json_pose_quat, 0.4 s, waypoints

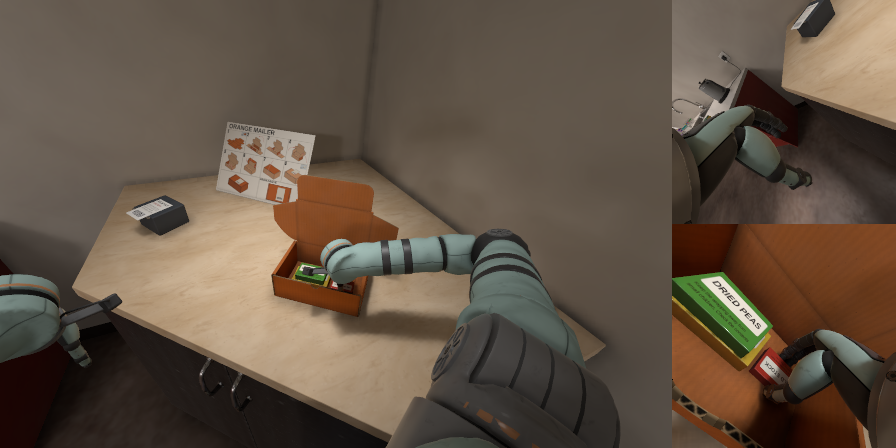R 381 -464 16, 0 0 -100, 45 -89 0, 35, tips 12 14 105, 18 62 106, 3 62 106. L 557 31 121, 0 0 -100, -99 -11 0, 64, tips 13 -1 105, 18 -78 105, 3 -78 105. Base. Head -48 32. Camera 82 -69 557, 53 -63 -57, -74 -67 4
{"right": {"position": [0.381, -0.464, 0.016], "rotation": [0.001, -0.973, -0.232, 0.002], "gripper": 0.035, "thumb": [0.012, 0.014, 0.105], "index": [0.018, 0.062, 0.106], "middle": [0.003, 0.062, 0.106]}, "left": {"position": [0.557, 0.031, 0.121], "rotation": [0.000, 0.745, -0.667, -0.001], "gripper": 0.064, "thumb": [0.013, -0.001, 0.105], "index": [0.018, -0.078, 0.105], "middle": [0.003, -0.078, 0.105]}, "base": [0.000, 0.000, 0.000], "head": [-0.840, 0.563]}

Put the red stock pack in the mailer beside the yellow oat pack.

{"right": {"gripper": 0.036, "thumb": [0.012, 0.013, 0.105], "middle": [0.003, 0.063, 0.105]}, "left": {"position": [0.543, 0.031, 0.181], "rotation": [-0.003, 0.732, -0.678, 0.070], "gripper": 0.041, "thumb": [0.013, -0.013, 0.105], "index": [0.018, -0.065, 0.105], "middle": [0.003, -0.064, 0.105]}}
